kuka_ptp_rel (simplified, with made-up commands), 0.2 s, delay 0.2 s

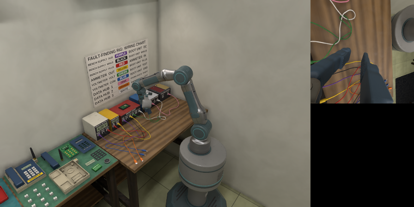R joints -11 17 101 -5 80 -52, 462 66 147, -28 -14 -95, -88 43 19, 32. Torso joints 23. Base. Camera -512 1146 1087, 56 -66 -51, -77 -64 -1

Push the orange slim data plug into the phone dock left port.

PTP_REL {A1 -11.37, A2 -1.68, A3 3.28, A4 -5.59, A5 -1.32, A6 -3.32}
